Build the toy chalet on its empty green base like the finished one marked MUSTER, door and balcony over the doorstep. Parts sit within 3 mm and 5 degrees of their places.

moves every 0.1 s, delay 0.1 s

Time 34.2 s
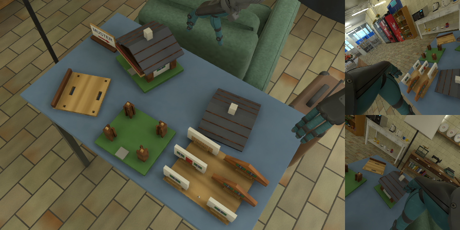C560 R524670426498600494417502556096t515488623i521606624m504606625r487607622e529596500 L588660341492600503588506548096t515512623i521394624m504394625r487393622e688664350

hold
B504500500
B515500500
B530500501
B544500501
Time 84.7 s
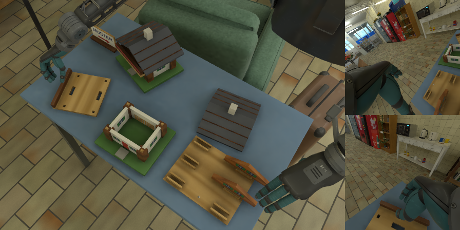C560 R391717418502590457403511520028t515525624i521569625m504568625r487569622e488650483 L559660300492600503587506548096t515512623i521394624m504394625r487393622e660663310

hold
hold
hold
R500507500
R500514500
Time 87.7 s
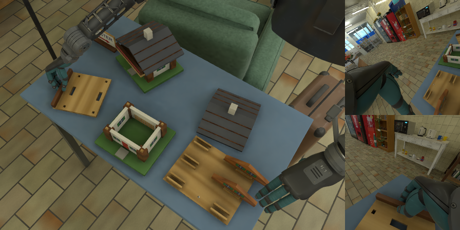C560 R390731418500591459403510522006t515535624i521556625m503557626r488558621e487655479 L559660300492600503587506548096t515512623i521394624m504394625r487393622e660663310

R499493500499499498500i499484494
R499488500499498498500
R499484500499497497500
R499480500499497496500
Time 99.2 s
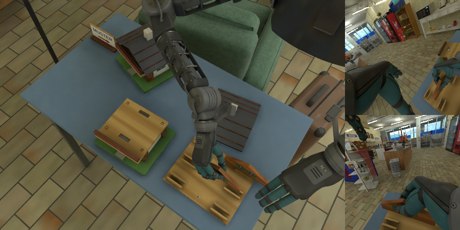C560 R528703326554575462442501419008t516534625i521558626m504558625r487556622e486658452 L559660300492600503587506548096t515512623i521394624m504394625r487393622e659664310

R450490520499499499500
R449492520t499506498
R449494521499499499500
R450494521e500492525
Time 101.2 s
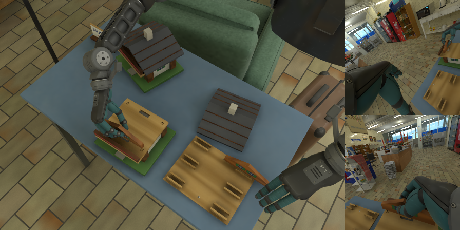C560 R459700356558572462447498415008t515534625i521558626m504558625r487556622e486656473 L559660300492600503587506548096t515512623i521394624m504394625r487393622e659664310

R501505501497498503500
R501505501
R500505500
R499504500
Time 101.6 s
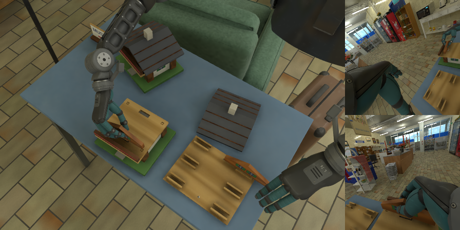C560 R459702356557573461448495415008t515534625i521558626m504558625r487556622e486657474 L559660300492600503587506548096t515512623i521394624m504394625r487393622e659664310

R499502500
R498501501500500501500
R499502501500500502500
R501503500501500503500
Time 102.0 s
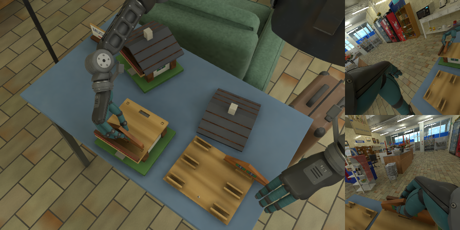C560 R459703357556573461448494415008t515534625i521558626m504558625r487556622e486657474 L559660300492600503587506548096t515512623i521394624m504394625r487393622e659664310

R502504499502500503500e499494499
R502503498503500504500e499494499
R502502498
R502503499501500502500
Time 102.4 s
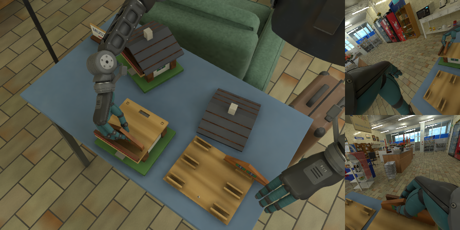C560 R459704356552577464449494414008t515534625i521558626m504557625r487556621e486656474 L559660300492600503587506548096t515512623i521394624m504394625r487393622e659664310

hold
hold
hold
R500500500t500503499i500498499m500499499
R500499500t500499500i500499500m500499500
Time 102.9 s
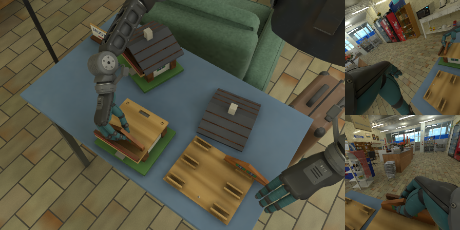C560 R460705356552577464449494414008t515534625i521558626m504557625r487556621e486656474 L559660300492600503587506548096t515512623i521394624m504394625r487393622e659664310

R500498500t500498500i500502500m500502500r500502500
R500497500t500496500i500505500m500505500r500505500
R500491500t500490500i500512500m500511500r500509500
R501484500t500489500i500512500m500512500r500513500
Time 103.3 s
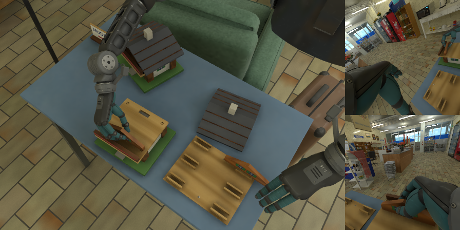C560 R460704356552577464449494414015t515531625i521561626m504560625r487559621e486655474 L559660300492600503587506548096t515512623i521394624m504394625r487393622e659664310

R504476499501500500500t500492500
R510472497501501500500t500497500r500507500
R525475494
R540482492500501499500
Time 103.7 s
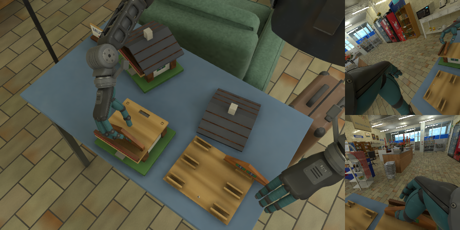C560 R462694355551578464448495415034t515522625i521572626m504571625r487571621e486652476 L559660300492600503587506548096t515512623i521394624m504394625r487393622e659664310

R551489490501501499500
R555495489501501499500e500492504
R557500488500501499500e499492498
R557504488500502499500i500499500e499498495
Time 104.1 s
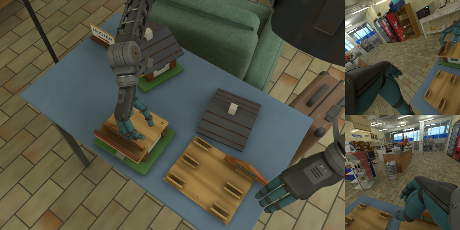C560 R483690351551578464446496416034t515522625i521572626m504571625r487572621e486648478 L559660300492600503587506548096t515512623i521394624m504394625r487393622e659664310

R557507488e498501490
R557509488501501499500e498504486
R556509488501501499500e498506481
R556510488
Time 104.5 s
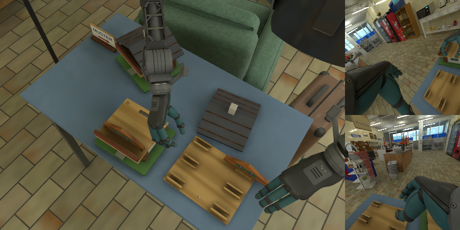C560 R507693345551578464445497417034t515522625i521571626m504571625r487572621e485650473 L559659300492600503587506548096t515512623i521394624m504394625r487393622e659663310

R556513488500501499500
R555514489500502499500
R555515488501502499500
R554516488e504520465
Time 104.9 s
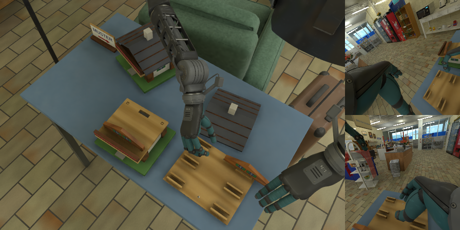C560 R530698340551577463443498418034t515522625i521571626m504571625r487572621e485657461 L559660300492600503587506548096t515512623i521394624m504394625r487393622e659664310

R553517489500501499500e508522463
R550518490500502499500e510523464
R543517492
R534516493501501500500
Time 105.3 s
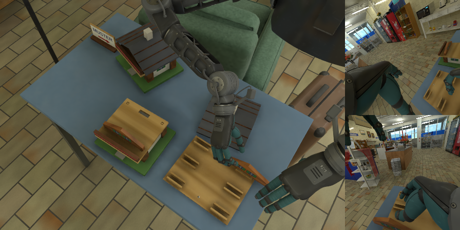C560 R551705335552577462441500419034t515522625i521571626m504571625r487572621e489666447 L559660300492600503587506548096t515512623i521394624m504394625r487393622e659664310

R522514495
R513511497
R505506499500501500500
R501502500
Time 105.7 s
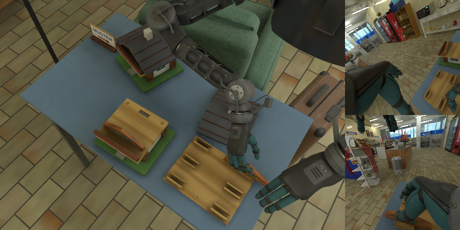C560 R560711333551577463441500420034t515522625i521571626m504571625r487572621e491671441 L559660300492600503587506548096t515512623i521394624m504394625r487393622e659664310

hold
hold
R500507500t500507500i500494500m500495500r500495500
R500513500
R500519500500499500500i500494500m500495500r500495500
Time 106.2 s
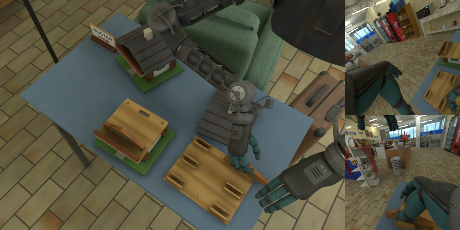C560 R560713333551577462440500420029t515525625i521568626m504569625r487569621e492672442 L559660300492600503587506548096t515512623i521394624m504394625r487393622e659664310

R500520500t500506500i500493500m500495500r500495500e502506502
R500520500t500505500i500494500m500495500r500495500
R500516500t500505500i500493500m500495500r500495500
R500512500t500506500i500493500m500495500r500495500
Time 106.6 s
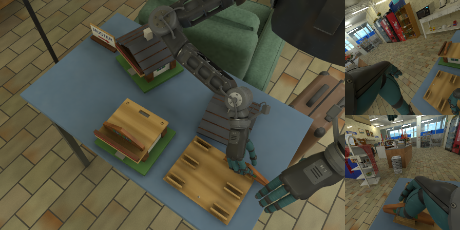C560 R560720333551577463441500419014t515532625i521560626m504563625r487563621e493675442 L559660300492600503587506548096t515512623i521394624m504394625r487393622e659664310

R500508500t500505500i500493500m500495500r500495500
R500505500t500501499i500498499m500495500r500495500
Rm500494500r500495500
Rt500507498i500494498m500499499r500491500
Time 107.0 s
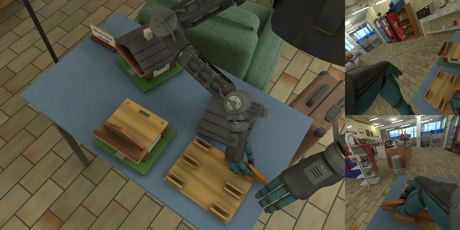C560 R560723333551577462441500420009t516533625i521557626m504557626r487558622e494676443 L559660300492600503587506548096t515512623i521394624m504394625r487393622e659664310

Rt500510498i500493499r500499500
Rr501498499
Rt500509498r501496498
R501499501r501497499
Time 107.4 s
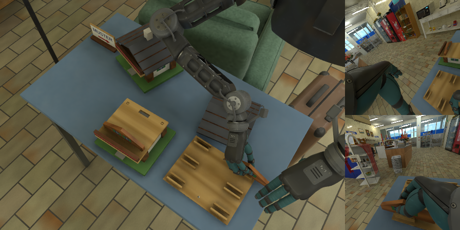C560 R560723333551577462441500419008t516533625i522556627m503557625r487556622e494676443 L559660300492600503587506548096t515512623i521394624m504394625r487393622e659664310

R500494501
R500487501
R497476502500500499500
R491470504e490480506
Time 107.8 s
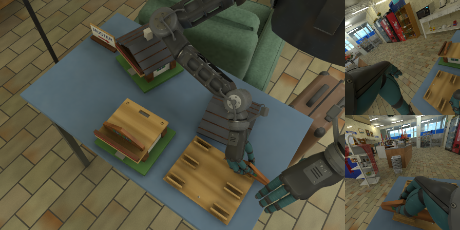C560 R560720334551577462441500419009t516533625i522556627m503558625r487557623e493674443 L559660300492600503587506548096t515512623i521394624m504394625r487393622e659664310

R478468510500499499500
R467471516
R458476521499499499500
R455480523
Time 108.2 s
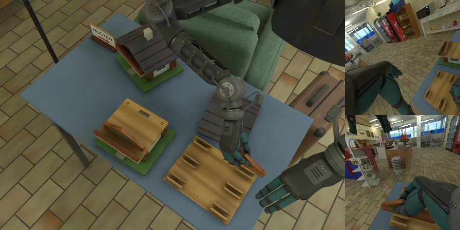C560 R550707339553576463441501419008t516533625i522556627m503557625r488556622e487664455 L559660300492600503587506548096t515512623i521394624m504394625r487393622e659664310

R453484524499498499500e493471547
R453488524
R452490524
R452492524500499499500
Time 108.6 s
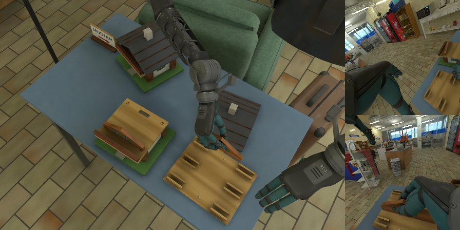C560 R531701349554575463443500418008t516533625i522556627m503557625r488556622e486653474 L559660300492600503587506548096t515512623i521394624m504394625r487393622e659664310

R451493524499499499500
R451495524499499499500
R451496524
R452497524499498499500
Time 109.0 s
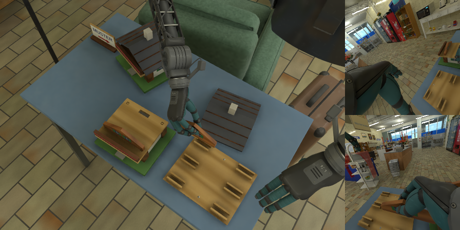C560 R511698359556574462444500417008t516533625i522556627m503557625r488556622e489648488 L559660300492600503587506548096t515512623i521394624m504394625r487393622e659664310

R452497524
R452499525
R453500524500499500500
R456502523500498499500
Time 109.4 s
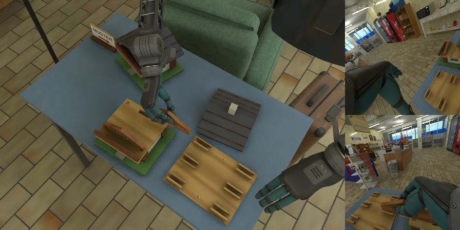C560 R491697370557573463445500416008t516533625i522556627m503557625r488556622e492646496 L559660300492600503587506548096t515512623i521394624m504394625r487393622e659664310

R463502519
R470503515499499499500
R479503510
R487504507
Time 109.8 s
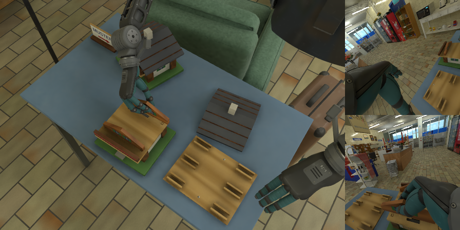C560 R476698377558572463447499415008t516533625i522556627m503557625r488556622e493646498 L559660300492600503587506548096t515512623i521394624m504394625r487393622e659664310

R494502503500499500500
hold
hold
hold
